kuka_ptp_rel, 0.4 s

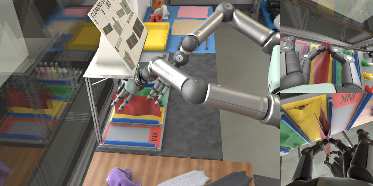R joints 118 21 -115 99 -44 -3 76, 658 22 151, 51 35 -79, -17 94 31, 0, tips 0 -3 143, 23 85 142, 0 14 147, -23 88 141. L joints 106 14 -108 67 -50 -19 -109, 832 61 164, 76 -5 -64, 18 -94 29, 1, tips 0 11 144, 23 -86 141, 0 -7 145, -23 -87 141. Torso joints 605. Base. Camera 257 1256 1097, 29 -76 -58, -95 -31 -7

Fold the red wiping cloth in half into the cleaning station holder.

L: PTP_REL {A1 0.00, A2 0.19, A3 -0.04, A4 0.12, A5 0.09, A6 0.02, A7 -0.07}
L: GRIP(0.0)
